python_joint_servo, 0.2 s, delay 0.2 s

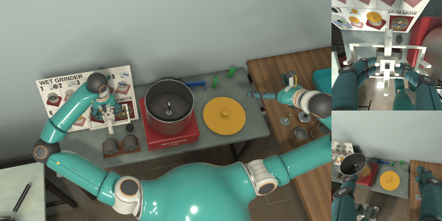R joints 6 105 98 120 -65 102 -49, 332 -315 498, 73 21 -65, 25 -97 -2, 126, tips 0 -75 146, 12 74 147, -12 74 147. L joints 104 82 -41 111 -72 114 -30, 446 272 279, -1 1 -100, 1 -100 -1, 42, tips 0 30 146, 12 -29 147, -12 -29 147. Torso joints 357. Base. Camera -155 161 1402, 45 -10 -89, -19 -98 1
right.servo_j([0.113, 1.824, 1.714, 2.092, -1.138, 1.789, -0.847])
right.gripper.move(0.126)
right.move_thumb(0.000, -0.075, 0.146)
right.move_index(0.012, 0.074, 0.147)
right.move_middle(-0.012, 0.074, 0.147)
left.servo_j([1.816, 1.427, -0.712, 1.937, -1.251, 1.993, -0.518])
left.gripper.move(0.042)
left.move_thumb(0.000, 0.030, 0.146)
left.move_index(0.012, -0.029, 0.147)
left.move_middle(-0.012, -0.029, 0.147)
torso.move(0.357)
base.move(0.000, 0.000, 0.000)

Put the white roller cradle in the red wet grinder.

right.servo_j([0.113, 1.825, 1.716, 2.091, -1.137, 1.789, -0.847])
left.servo_j([2.212, 1.231, -1.067, 1.820, -1.165, 1.907, -0.370])
left.gripper.move(0.027)
left.move_thumb(0.000, 0.025, 0.145)
left.move_index(0.012, -0.024, 0.146)
left.move_middle(-0.012, -0.025, 0.146)
